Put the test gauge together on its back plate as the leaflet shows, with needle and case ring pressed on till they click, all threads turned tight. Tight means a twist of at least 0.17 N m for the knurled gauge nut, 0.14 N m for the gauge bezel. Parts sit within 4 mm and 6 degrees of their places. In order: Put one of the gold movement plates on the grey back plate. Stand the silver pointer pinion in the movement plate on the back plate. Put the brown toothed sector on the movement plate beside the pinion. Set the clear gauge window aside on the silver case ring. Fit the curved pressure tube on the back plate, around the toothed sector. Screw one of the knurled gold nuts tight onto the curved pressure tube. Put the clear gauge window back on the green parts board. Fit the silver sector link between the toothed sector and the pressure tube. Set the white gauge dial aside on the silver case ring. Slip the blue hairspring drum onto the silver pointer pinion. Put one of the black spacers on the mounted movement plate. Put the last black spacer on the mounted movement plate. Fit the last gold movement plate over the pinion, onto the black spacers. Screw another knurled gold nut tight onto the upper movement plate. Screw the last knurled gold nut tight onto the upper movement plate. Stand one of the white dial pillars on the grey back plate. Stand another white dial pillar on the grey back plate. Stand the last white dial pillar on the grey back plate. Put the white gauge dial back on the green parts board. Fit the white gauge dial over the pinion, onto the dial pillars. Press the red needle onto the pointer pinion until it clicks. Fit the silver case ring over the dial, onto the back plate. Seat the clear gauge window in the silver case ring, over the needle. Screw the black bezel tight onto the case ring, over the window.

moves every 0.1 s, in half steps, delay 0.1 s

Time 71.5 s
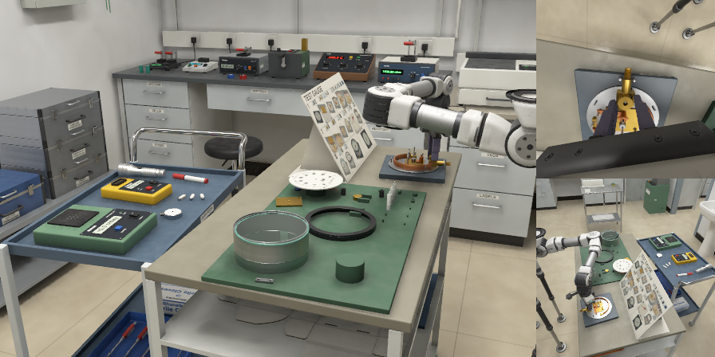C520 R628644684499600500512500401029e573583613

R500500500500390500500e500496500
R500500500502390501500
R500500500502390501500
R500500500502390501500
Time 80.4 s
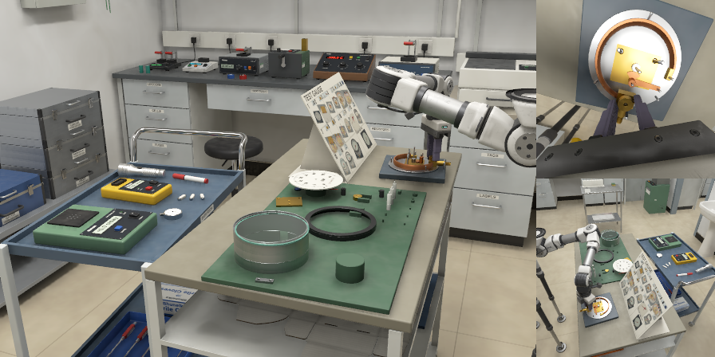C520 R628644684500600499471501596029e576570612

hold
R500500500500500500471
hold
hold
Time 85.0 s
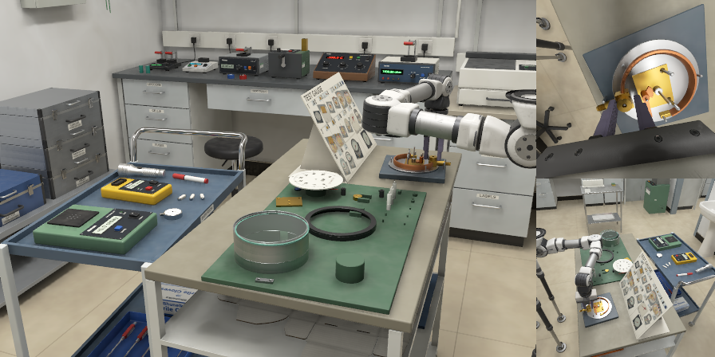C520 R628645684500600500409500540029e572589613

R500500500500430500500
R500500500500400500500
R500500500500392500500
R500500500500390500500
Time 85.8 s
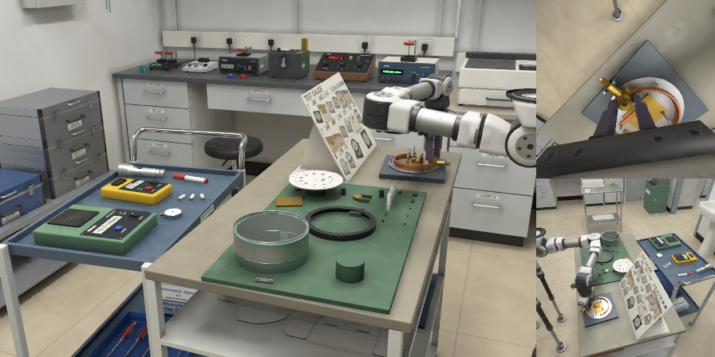C520 R628645684500600500429500429029e572587613

R500500500502392501500
R500500500500392500500
R500500500500390500500e503496503
R500500500500390500500
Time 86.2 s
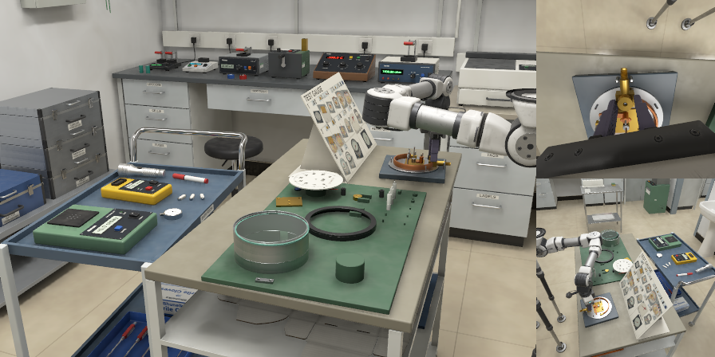C520 R628645684500600500499500400029e572584613

R500500500500390500500
R500498500500390500500
R502498501502390501500
R500500500502390501500
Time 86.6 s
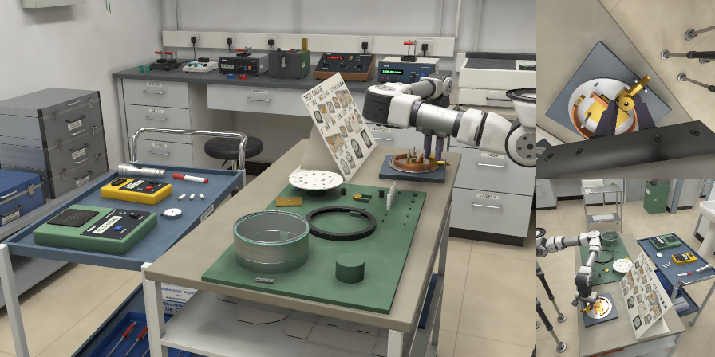C520 R628645684500600499563500423029e573582613

R500500500500392500500
R500500500500392500500
R500500500500390500500e504488502
R500500500502416501500
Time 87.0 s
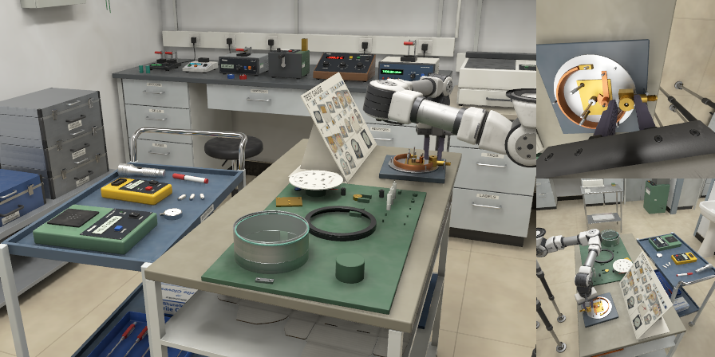C520 R628645684500600499600500499029e573579613

R500500500500460500500
R500500500500490500500
R500500500500500500471
hold
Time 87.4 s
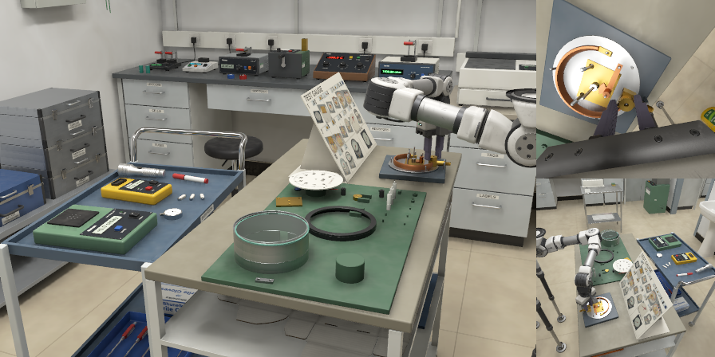C520 R628645684500600500593500537029e574578612

hold
hold
hold
hold
R498500499500542500500
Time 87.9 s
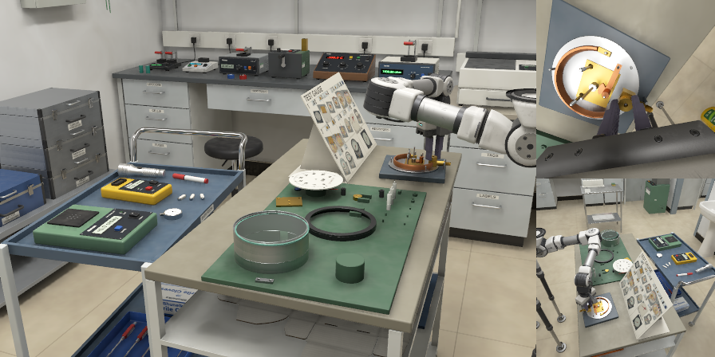C520 R628645684500600500593500536022e574578612

R498500499500584500500
R498500499499604502500
R498500499499606502500
R498500499498608499500
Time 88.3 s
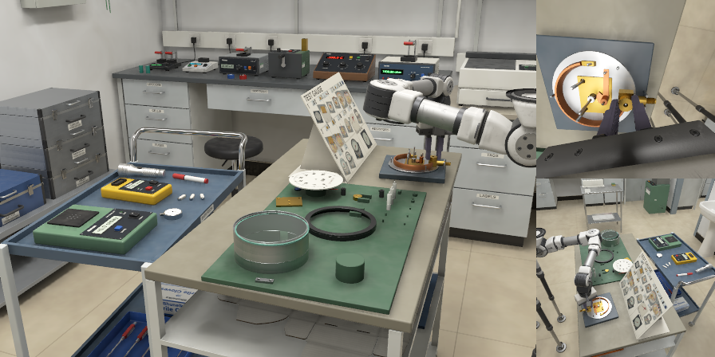C520 R628645684500600500600500491022e573579613

R496500498497606501500
R496500498499606502500
R496500498500606500500
R496500498500606500500
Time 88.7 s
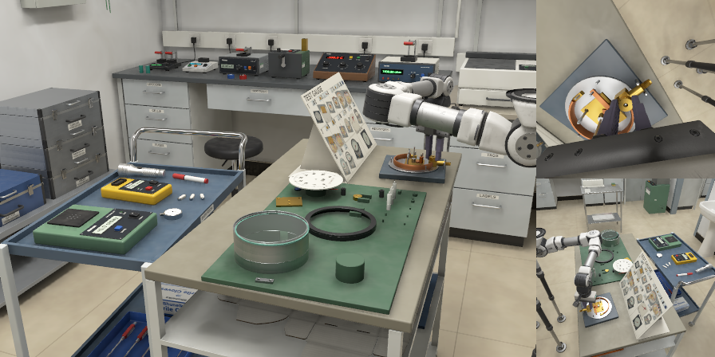C520 R628645684500600500566500425022e573582613

R496500498499602502500
R496500500499584502500e499514502
R496500500499564502500
R496500500499552502500
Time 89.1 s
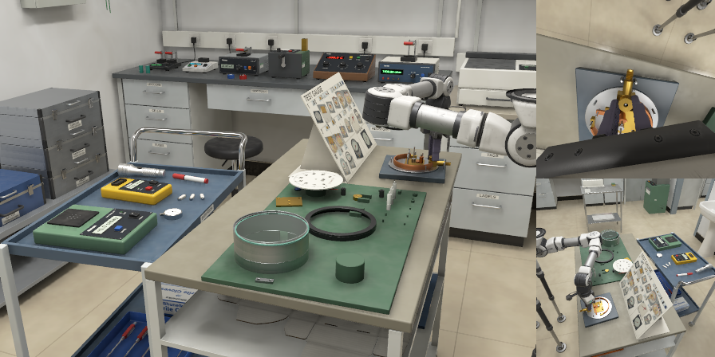C520 R628645684500600500502500400022e573584613

R496500500499550502500
R496500500499548502500
R496500500499546502500
R496500500499530502500
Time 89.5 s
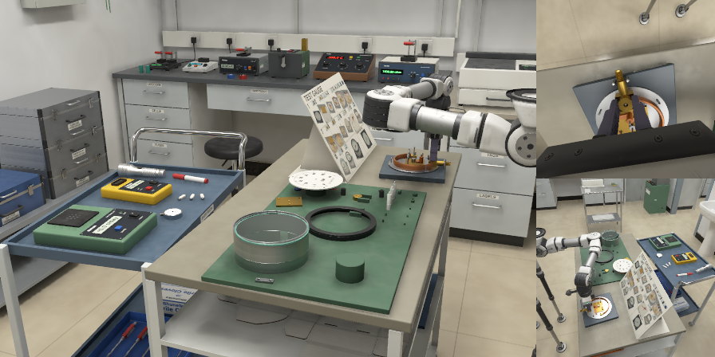C520 R628645684500600500467500406022e572586613

hold
hold
R496500500499516502500
R496500500499534502500
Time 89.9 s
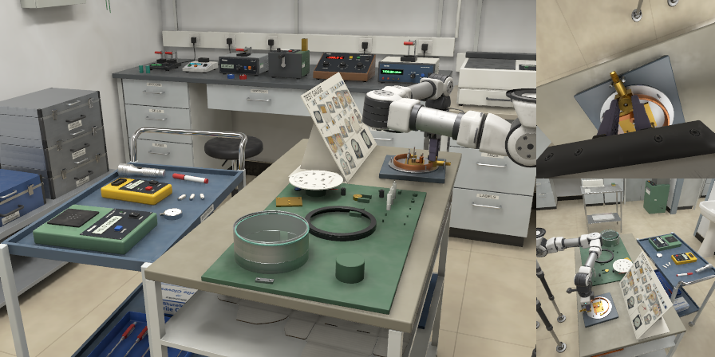C520 R628645684500600500454500411022e572586613

R496500500499544502500
R496500500499544502500
R496500500499544502500
R496500500499542502500
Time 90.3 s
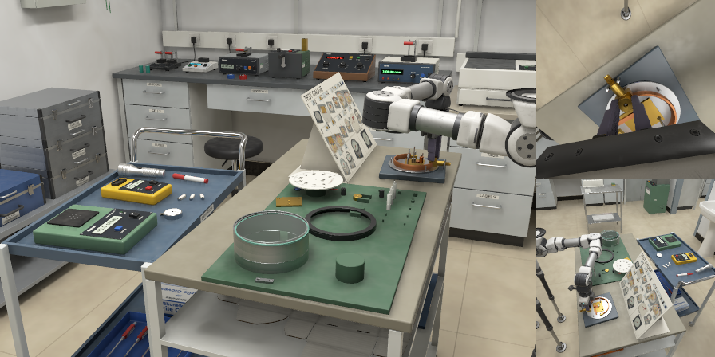C520 R628645684500600500432500427022e572586613

R496500500499528502500
hold
hold
R497500501500514500500
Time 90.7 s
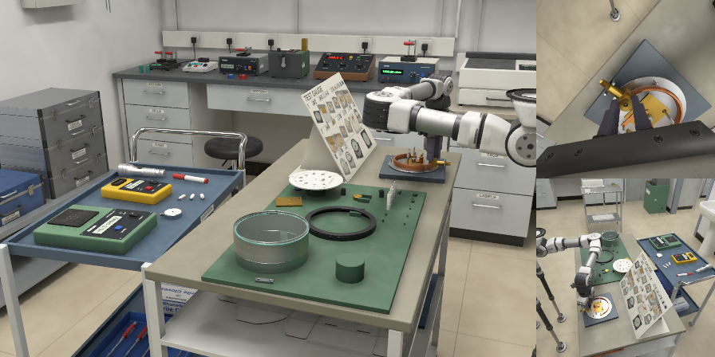C520 R628645684500600500419500441022e572587613

R496500500500528500500
R496500500499534502500
R496500500499532502500
R497500501499522502500
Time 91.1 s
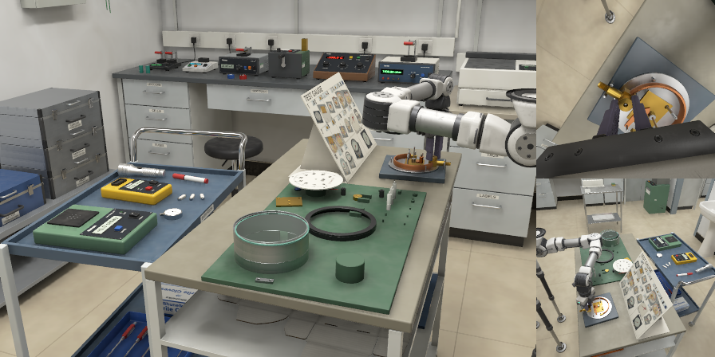C520 R628645684500600500411500454022e572587613

hold
hold
R496500500500502500510
R496500500500502500507
hold
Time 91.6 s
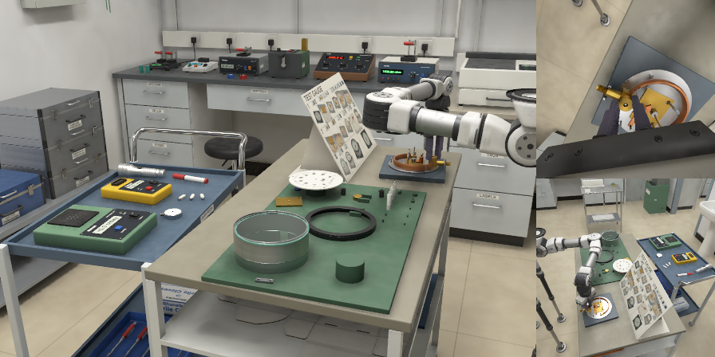C520 R628645684500600500408500462022e572587613

hold
R497500501
hold
R502498501
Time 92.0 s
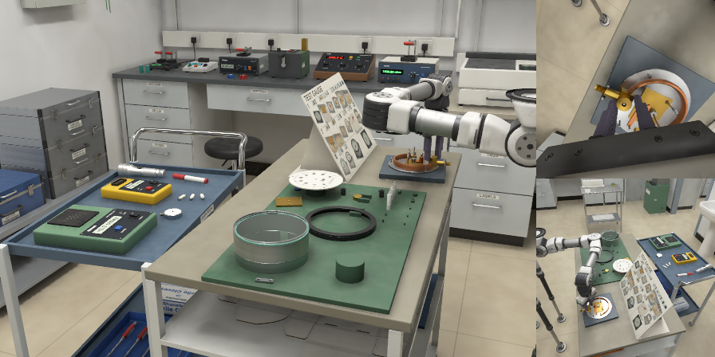C520 R628645684500600500407500462029e572587613

R500486500
R500470500
R501458498
R501454498500500500482
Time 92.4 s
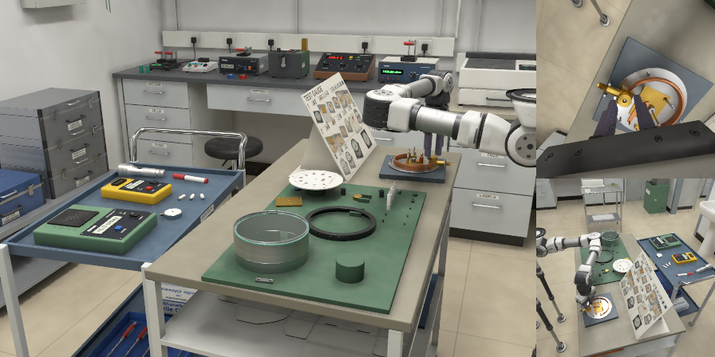C520 R628641684500600500407500462029e572586613

R500448500
R500446500
R500464500
hold
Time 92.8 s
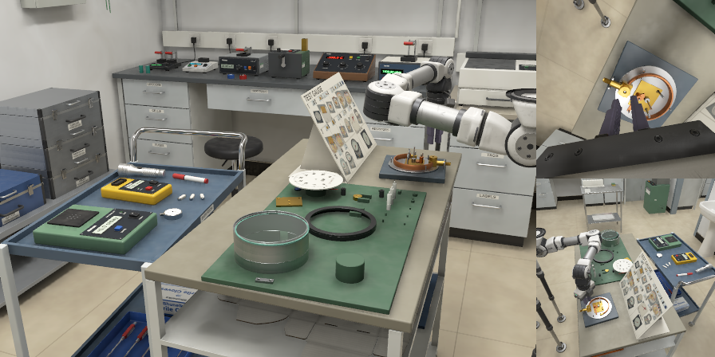C520 R628630684500600500407500462012e573580612

R500500500
hold
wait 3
R496502498498496499500
R485504494496490498500
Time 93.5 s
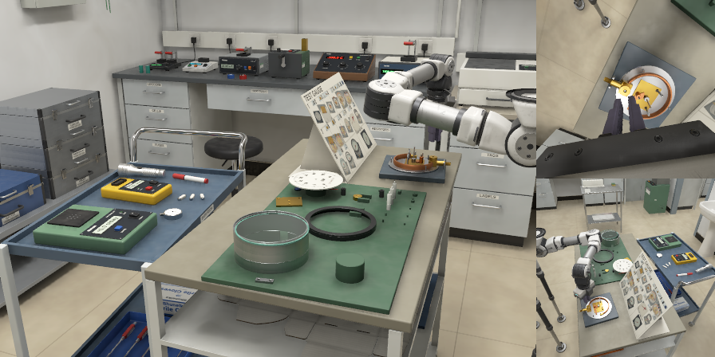C520 R628630684500600500407500462011e573580612

R470506489492480494500
R456508481489470491500
R444512474483460488500e480500461
R429514467480450485500e476494449
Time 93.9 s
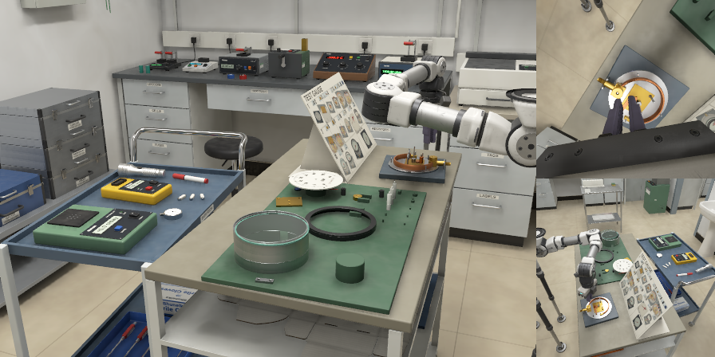C520 R623631681504600495413501450011e571581609

R418512458477440482500e473496436
R408510450473430477500e471504426
R401508442470420474500e472504418
R395504435469414471500e474504408
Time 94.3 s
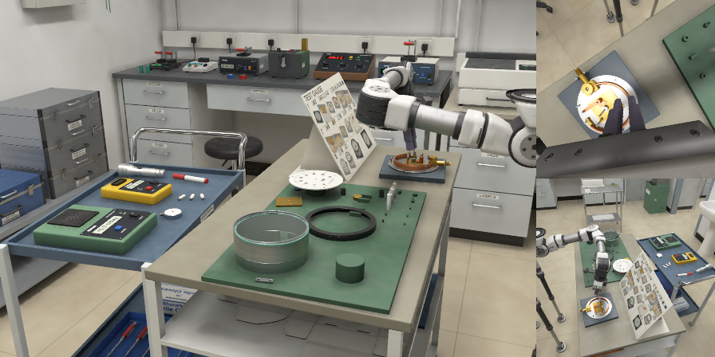C520 R606634673521596484441500419011e566580597

R389500429467408471500e479500397
R383494422465402465500e484504391
R378488415465398461500e491502385
R373482406466394457500e498502377
